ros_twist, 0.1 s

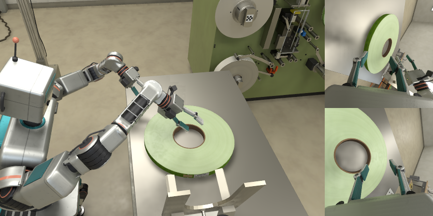R 848 -73 1111, 69 -13 -71, 67 -27 69, 74. L 676 171 1067, 61 -57 -56, 41 -38 83, 76. Camera 562 -918 2045, 12 71 -69, 99 -15 2

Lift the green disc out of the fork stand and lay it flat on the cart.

right_twist: {linear: {x: -0.001, y: 0.001, z: 0.004}, angular: {x: 0.00, y: 0.00, z: 0.00}}
right_gripper: {position: 0.074}
left_twist: {linear: {x: -0.005, y: -0.003, z: -0.003}, angular: {x: 0.00, y: 0.00, z: 0.00}}
left_gripper: {position: 0.076}
